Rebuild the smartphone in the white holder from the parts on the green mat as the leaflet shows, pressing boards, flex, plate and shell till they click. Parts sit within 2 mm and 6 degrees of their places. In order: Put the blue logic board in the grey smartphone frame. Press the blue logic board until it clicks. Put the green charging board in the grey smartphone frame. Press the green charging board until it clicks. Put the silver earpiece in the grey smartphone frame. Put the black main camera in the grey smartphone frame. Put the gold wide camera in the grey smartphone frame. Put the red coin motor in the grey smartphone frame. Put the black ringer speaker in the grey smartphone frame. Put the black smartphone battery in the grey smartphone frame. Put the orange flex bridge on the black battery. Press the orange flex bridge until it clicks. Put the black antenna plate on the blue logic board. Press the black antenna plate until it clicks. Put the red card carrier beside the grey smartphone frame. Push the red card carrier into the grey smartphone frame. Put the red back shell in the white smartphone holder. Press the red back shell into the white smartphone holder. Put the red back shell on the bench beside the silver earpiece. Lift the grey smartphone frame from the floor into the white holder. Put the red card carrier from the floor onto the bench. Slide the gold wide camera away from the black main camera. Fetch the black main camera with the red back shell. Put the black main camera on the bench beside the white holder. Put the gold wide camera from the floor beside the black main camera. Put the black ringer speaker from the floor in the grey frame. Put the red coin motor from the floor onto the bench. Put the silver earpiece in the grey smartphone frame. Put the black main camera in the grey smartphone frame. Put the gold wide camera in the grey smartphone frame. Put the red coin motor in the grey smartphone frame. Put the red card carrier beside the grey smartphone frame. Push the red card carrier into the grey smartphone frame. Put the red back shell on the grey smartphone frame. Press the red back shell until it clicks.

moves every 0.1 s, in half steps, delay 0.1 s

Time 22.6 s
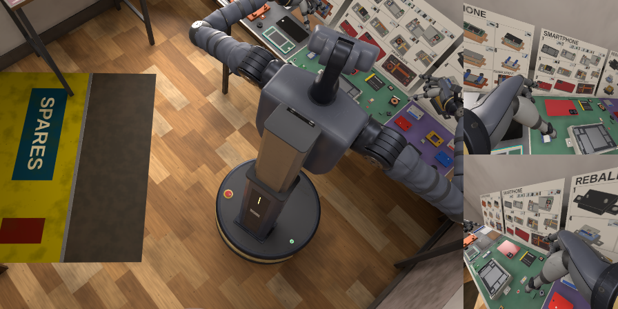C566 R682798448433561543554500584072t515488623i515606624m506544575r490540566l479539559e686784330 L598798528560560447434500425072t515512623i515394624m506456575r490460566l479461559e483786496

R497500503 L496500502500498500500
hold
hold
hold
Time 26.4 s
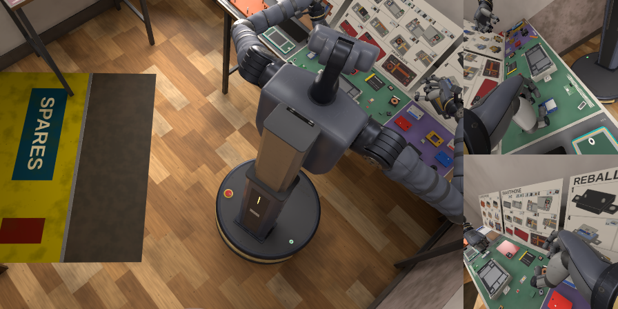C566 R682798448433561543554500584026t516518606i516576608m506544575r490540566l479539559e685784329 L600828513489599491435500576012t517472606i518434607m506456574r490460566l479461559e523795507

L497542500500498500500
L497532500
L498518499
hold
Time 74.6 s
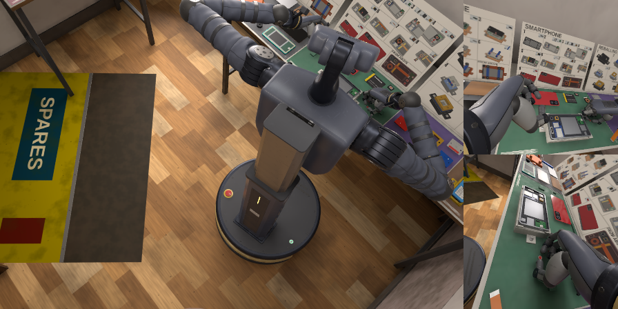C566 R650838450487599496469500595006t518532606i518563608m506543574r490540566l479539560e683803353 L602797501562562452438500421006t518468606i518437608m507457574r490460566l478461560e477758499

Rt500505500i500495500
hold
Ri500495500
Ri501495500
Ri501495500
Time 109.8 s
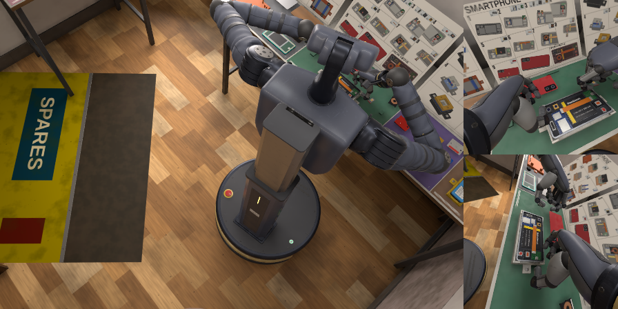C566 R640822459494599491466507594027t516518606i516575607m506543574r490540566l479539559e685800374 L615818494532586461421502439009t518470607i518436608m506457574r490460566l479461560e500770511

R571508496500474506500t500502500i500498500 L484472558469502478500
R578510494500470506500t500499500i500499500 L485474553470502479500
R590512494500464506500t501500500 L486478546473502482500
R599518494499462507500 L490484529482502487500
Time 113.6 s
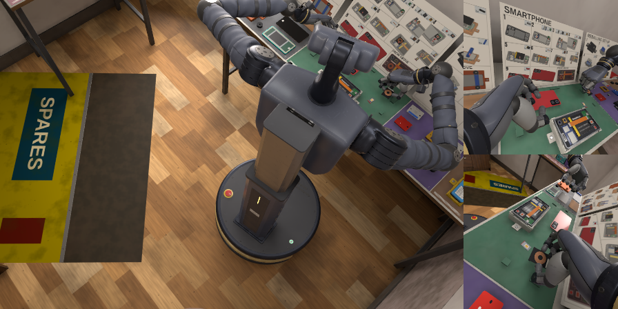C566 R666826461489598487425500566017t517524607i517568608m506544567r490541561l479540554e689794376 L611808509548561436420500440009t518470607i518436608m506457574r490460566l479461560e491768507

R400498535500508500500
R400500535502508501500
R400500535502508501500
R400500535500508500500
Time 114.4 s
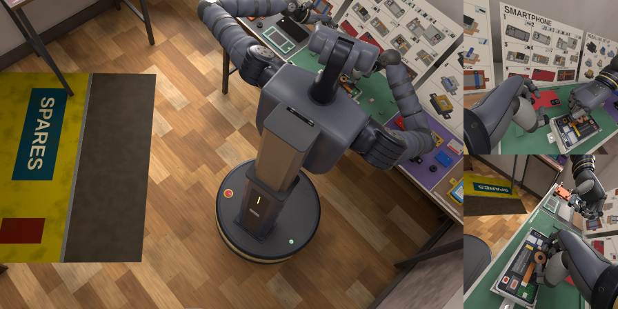C566 R623826476487598488433501574017t517524607i517568608m506544567r490541561l479540554e677802395 L611808510548561437420500440009t518470607i518436608m506457574r490460566l479461560e491768507

R447514517
R474510509500502500500
hold
hold
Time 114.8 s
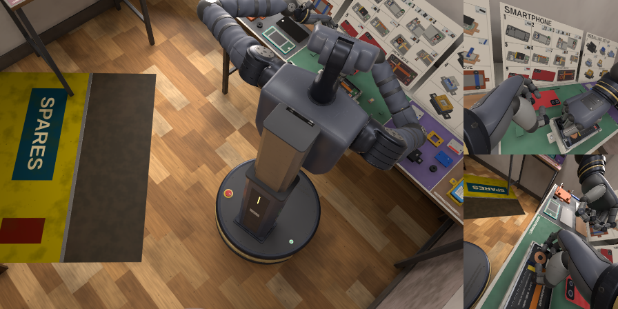C566 R613828480487598488435501576017t517524607i517568608m506544567r490541561l479540554e672805401 L611808510548561437420500440009t518470607i518436608m506457574r490460566l479461560e491768507

hold
R500506500502500501500
R500514500
hold
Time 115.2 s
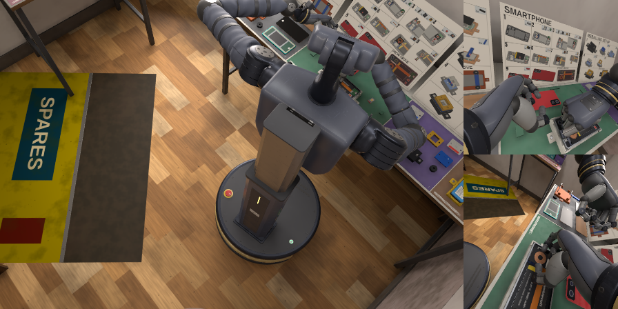C566 R613829480487598489435500576017t517524607i517568608m506544567r490541561l479540554e671805401 L611808510548561437420500440009t518470607i518436608m506457574r490460566l479461560e491768507

hold
hold
Rt499501499i500498499
Rt500501500i500499500
Rt500498500i500502500
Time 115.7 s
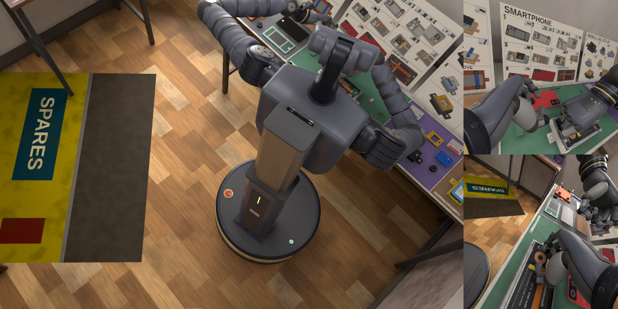C566 R613830480487598489435500576017t517524607i517568608m506544567r490541561l479540554e671806400 L611808510548561437420500440009t518470607i518436608m506457574r490460566l479461560e491768507

Rt500497500i500503500
Ri500504500
Rt500499500m500500503r500500502l500500502
Rm500499505r500499504
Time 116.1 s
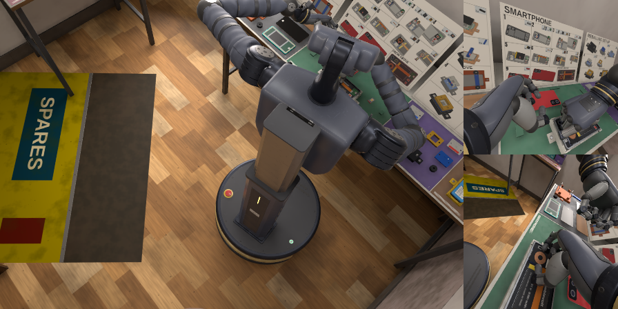C566 R613830480487598489435500576021t517522607i517571608m506544567r490541561l479540554e671806400 L611808510548561437420500440009t518470607i518436608m506457574r490460566l479461560e491768507

Rm500499505r500499504
Rm500500504l500500502
Rr500500502
hold
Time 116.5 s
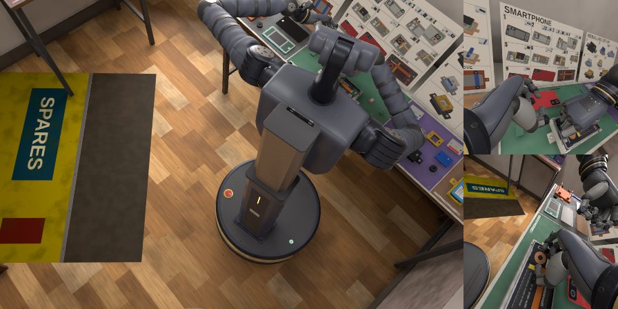C566 R613830480487598489435500576021t517522607i517572608m506543574r490540565l478540557e671806400 L611808510548561437420500440009t518470607i518436608m506457574r490460566l479461560e491768507

R500498500l500499501
R499492502
R492488509
R483492522l501500501
R482500524
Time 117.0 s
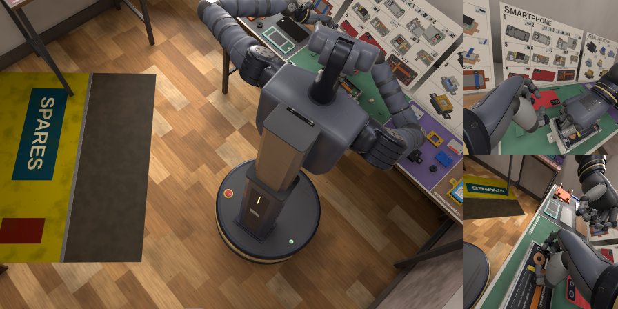C566 R613829480486598489435500576021t517522607i517572608m506544574r490540566l478539559e671805402 L611808509548561437420500440009t518470607i518436608m506457574r490460566l479461560e491768507

R490506515
R497510503
R501512498
R501514498t500501500
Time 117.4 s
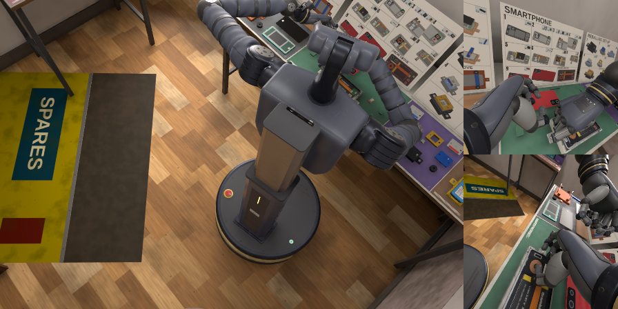C566 R610830484487598489435500576021t517522607i517572608m506544574r490540566l479540559e669805405 L611808510548561436420500440009t518470607i518436608m506457574r490460566l479461560e491768507

R500520500
R500522500
hold
hold
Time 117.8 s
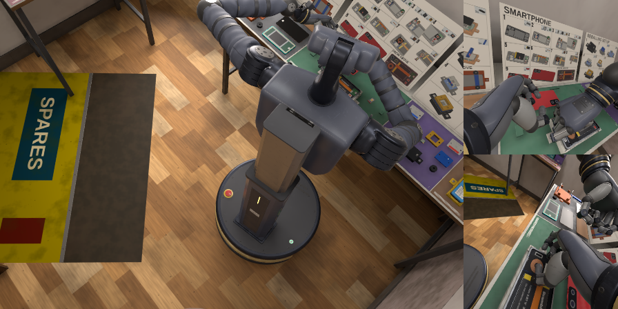C566 R610831484487599489435500576020t517522605i517572608m506544574r490540566l479540559e669805405 L611808509548561437420501440009t518470607i518436608m506457574r490460566l479461560e491768507

R503498497t500503502i500495499 L480508496499502502500
R511480494500502500500 L457516486499506502500
R535472478503504500500t500503501i500495500 L436524479502508501500
R563476459505504497500t500503500 L426526469503510500500
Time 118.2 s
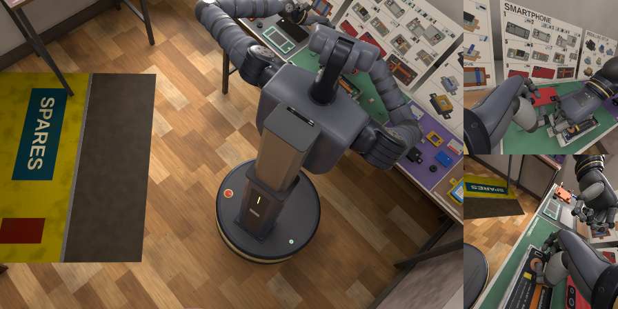C566 R611829483487599488436501576016t517525606i517568607m506544574r490540566l479540559e670805404 L607810508546561435419500442009t518470607i518436608m506457574r490460566l479461560e488768506

R578488448504504495500 L423526467504512501500
R583496448503504497500t500499499i501498499 L426526469503512503500
R583500451503506497500t500502499i501495498m500500498r500500498l500500499 L438524477502510501500
R582500449504506495500t500499500i500499500m499500500r499500500l500499500 L452518485
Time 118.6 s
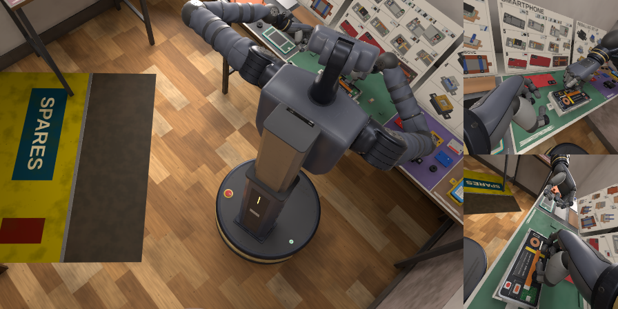C566 R627826474490599492438500579012t517527606i517566608m506544574r490540566l479540559e679803391 L590815502541563434415500448009t518470607i518436608m506457574r490460566l479461560e477764498

R582500449502504494500t500503499i500497499m500500499r500500499l500500499 L474508490500504500500
R582506449502504494500t500500501i499503501m500500501r500500501l500500501
R579516452502506494500
R570528457501506496500
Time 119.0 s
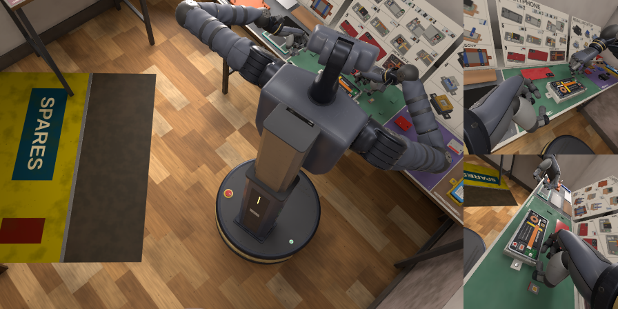C566 R644826463493600495441500581009t517529606i518563607m506544573r490540565l479539559e686800374 L584818499539563433413501451009t518470607i518436608m506457574r490460566l479461560e474761496

R548538470503504497500
R526542483
R511528494
hold
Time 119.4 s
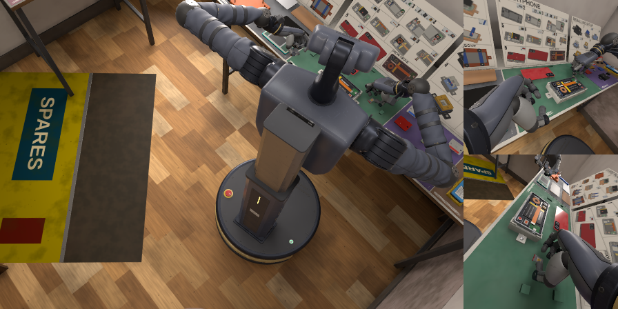C566 R655833456495600497444499583012t517528607i517566608m506544574r490540566l479539560e687799362 L584818499538563433413500451009t518470607i518436608m506457574r490460566l479461560e474761496

hold
hold
R496508505500500497500 L500500500
R494516510
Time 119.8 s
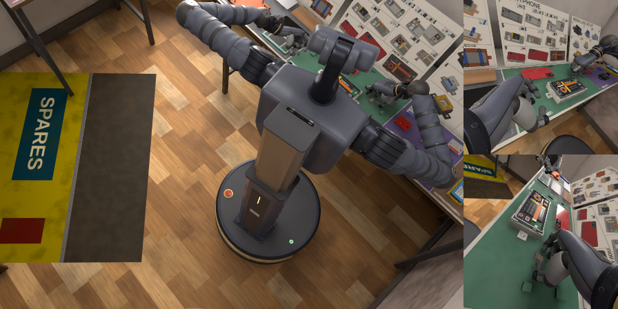C566 R656835456496600497444500583012t517528607i517566608m506544574r490540566l479539560e686799362 L584818499538563433413500451009t518470607i518436608m506457574r490460566l479461560e474761496

R495520509500498500500
R497518503
R500510500
R500504500
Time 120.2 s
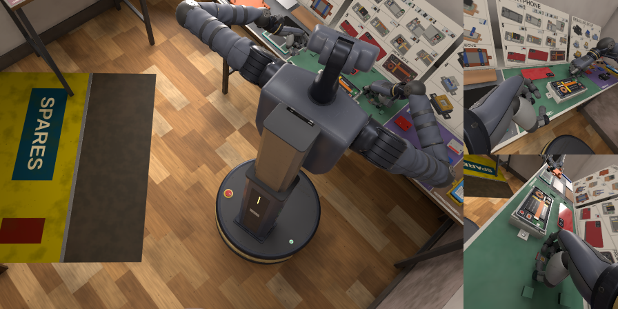C566 R655838458496600497443500582011t517528606i517566607m506544574r490540566l479539560e685801363 L584818499538563433413500451009t518470607i518436608m506457574r490460566l479461560e474761496

hold
hold
Rt500505500i500495500
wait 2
Ri500496500
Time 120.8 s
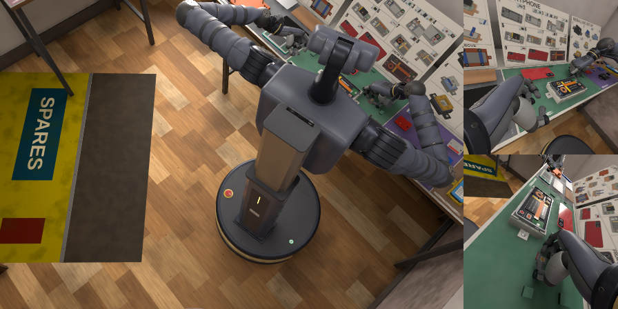C566 R655839458496600497443500582007t517531606i518563607m506544574r490540566l479539560e685801364 L584818499538563433413500451009t518470607i518436608m506457574r490460566l479461560e474761496

Ri500496500
Rt500502500i500496500
Rt500499500i500499500
Rt500501499i500498499m500500499r500500498l500500499
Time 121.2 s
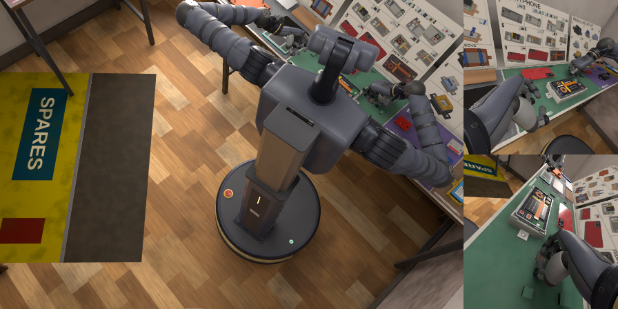C566 R655838458496600497443500582003t517533606i518559608m506544574r490540566l479539560e685801364 L584818499538563433413500451009t518470607i518436608m506457574r490460566l479461560e474761496

Rm500500497r500500497l500500497
hold
Rm500500497r500501498l500500498
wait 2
Rm500500499r500500499l501501499
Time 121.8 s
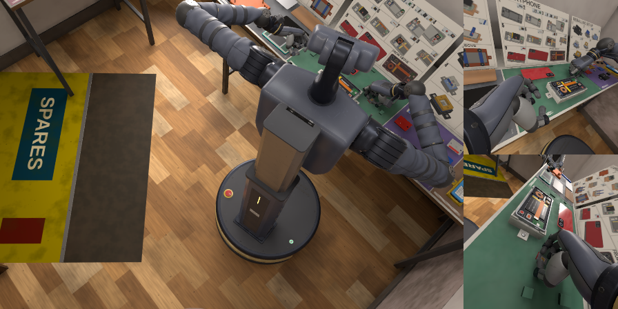C566 R655839458496600497443500582003t517533606i518560607m506544570r490541562l478539556e685801364 L584818499538563433413500451009t518470607i518436608m506457574r490460566l479461560e474761496

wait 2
R501498498
R501490498
R500484500
R500484500e509488502
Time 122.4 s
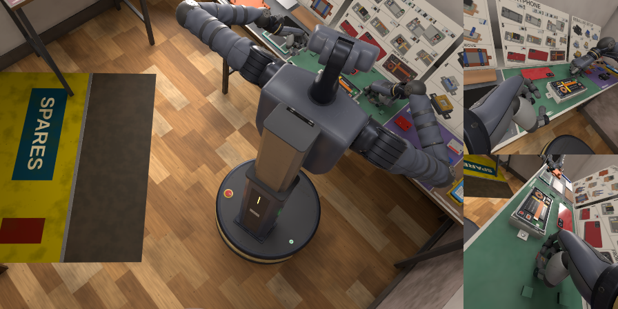C566 R655837458496600497443500582003t517533606i518560607m506544569r490541562l479540556e685800364 L584818499538563433413500451009t518470607i518436608m506457574r490460566l479461560e474761496

R500490500
hold
hold
R500484500
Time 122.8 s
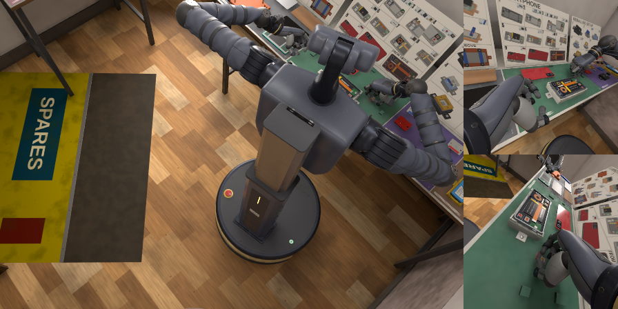C566 R655836458496600497443500582003t517533606i518560607m506544569r490541562l479540556e687799364 L584818499538563433413500451009t518470607i518436608m506457574r490460566l479461560e474761496

R498466499
R498444499
R490428502
R460434512501496498500
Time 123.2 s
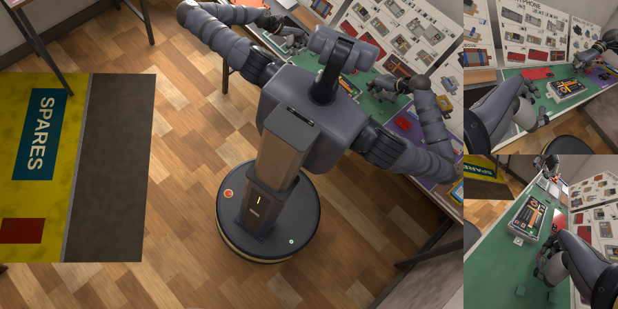C566 R654827458496600497443500582003t517533606i518560607m506544569r490541562l479540556e688797365 L584818499538563433413500451009t518470607i518436608m506457574r490460566l479461560e474761496

R423454520501492498500
R402478526501490498500
R395492528501490498500
R395498528503490500500
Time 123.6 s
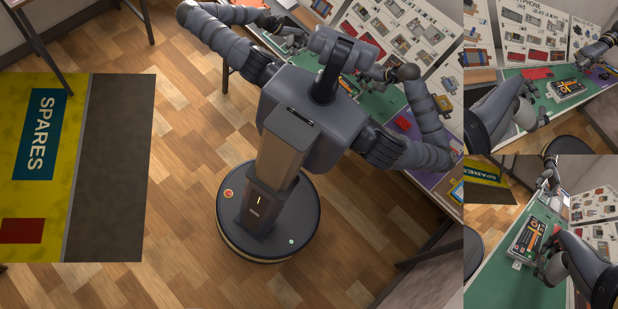C566 R638819462498600498439500579003t517533606i518560607m506544569r490541562l479540556e687797376 L584818499538563433413500451009t518470607i518436608m506457574r490460566l479461560e474761496

R397500526503490500500
R397504526503492500500
R400510526504492498500
R412532524504492498500
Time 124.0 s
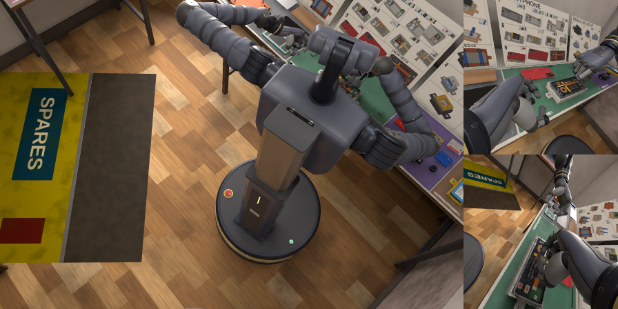C566 R616819468498600500433499575003t517533606i518560607m506544569r490541562l479540556e680801392 L584818499538563433413500451009t518470607i518436608m506457574r490460566l479461560e474761496

R430552519503492500500
R461558508503494500500
R486550501
R498530499
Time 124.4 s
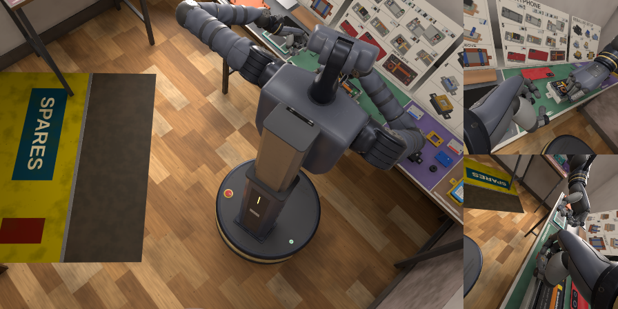C566 R603829472499600501430499571003t517533606i518559607m506544569r490541562l479540556e671807399 L584818499538563433413500451009t518470607i518436608m506457574r490460566l479461560e474761496

hold
hold
hold
R502498501
R504498501
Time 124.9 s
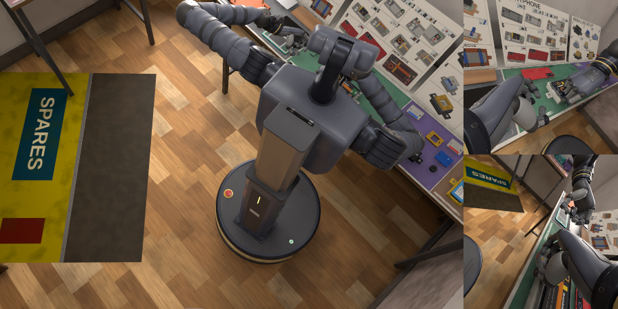C566 R603832472499600502430498571003t517533606i518559607m506544569r490541562l479540556e671808397 L584818499538563433413500451009t518470607i518436608m506457574r490460566l479461560e474761496

R505498504498498499500
R505500504
R503500503
R504500501
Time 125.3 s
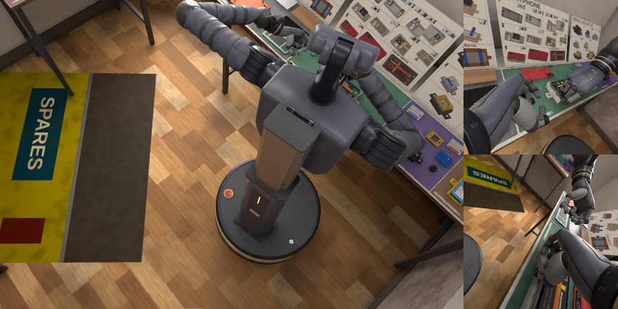C566 R604831472500600501429499571003t517533606i518559607m506544569r490541562l479540556e671807398 L584818499538563433413500451009t518470607i518436608m506457574r490460566l479461560e474761496

R504502501
R502504501
R500502500
R500498500
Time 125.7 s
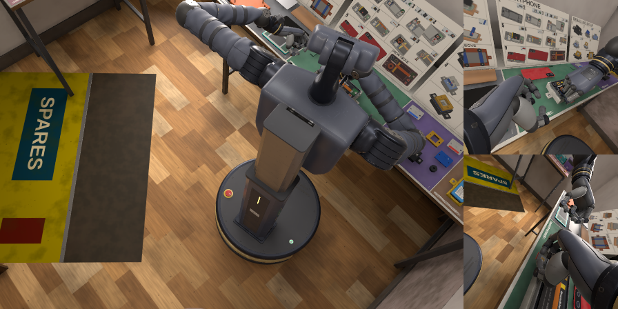C566 R605832473500600501429499571003t517533606i518559607m506544569r490541562l479540556e671807398 L584818499538563433413500451009t518470607i518436608m506457574r490460566l479461560e474761496

R502494501
R502494501
R502498501
R502502501
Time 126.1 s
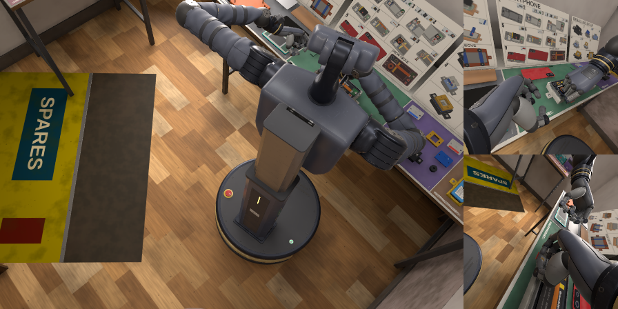C566 R605831473500600501429499571003t517533606i518559607m506544569r490541562l479540556e671807398 L584818499538563433413500451009t518470607i518436608m506457574r490460566l479461560e474761496

R502502501
R503500503
hold
hold
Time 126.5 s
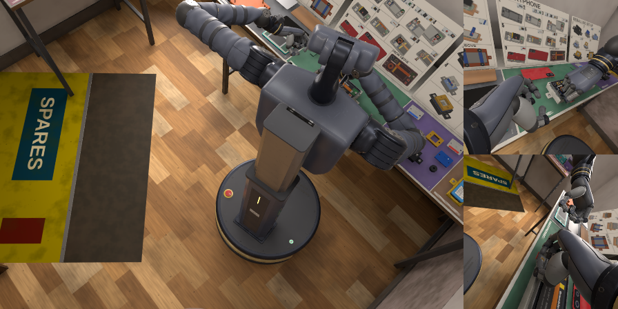C566 R605831473500600501429499571003t517533606i518559607m506544569r490541562l479540556e671807398 L584818499538563433413500451009t518470607i518436608m506457574r490460566l479461560e474761496

hold
R503500503
R507500504
hold
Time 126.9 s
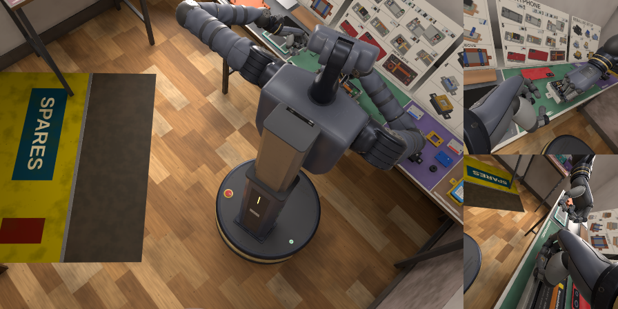C566 R606831474500600501429499571003t517533606i518559607m506544569r490541562l479540556e671807398 L584818499538563433413500451009t518470607i518436608m506457574r490460566l479461560e474761496

R503500503
hold
R500500500
hold
Ri500499500
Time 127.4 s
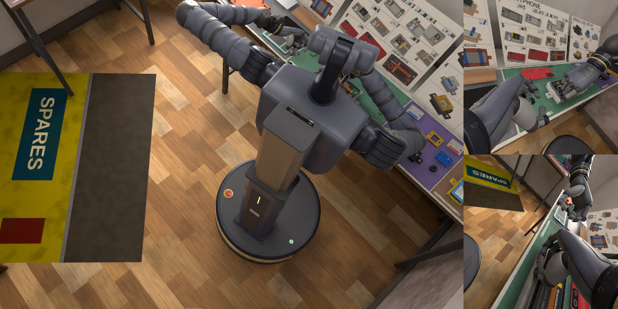C566 R607831474500600501429499571003t517533606i518559608m506544569r490541562l479540556e672807398 L584818499538563433413500451009t518470607i518436608m506457574r490460566l479461560e474761496

Rt500499500i500501500
Rt500497501i500502500
Rt500496501i500504500
Rt500495500i499505500
